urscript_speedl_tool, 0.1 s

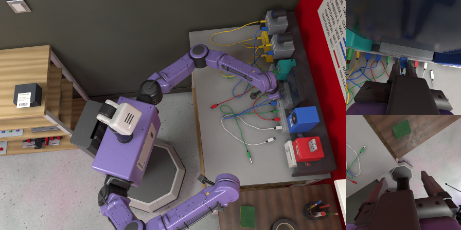R 109 1219 129, 0 100 0, -31 0 -95, 94. L 422 1374 606, 50 87 4, 8 0 -100, 19. Base. Camera 1528, -6 93 36, 100 7 0

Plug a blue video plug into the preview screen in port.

speedl(in_tool([0.000, 0.000, 0.000, 0.00, 0.00, 0.00]), a=5) # right
rq_move(0) # right
speedl(in_tool([0.027, 0.007, 0.017, 0.00, 0.00, 0.00]), a=5) # left
rq_move(255) # left
set_base([0.000, 0.000, 0.00])
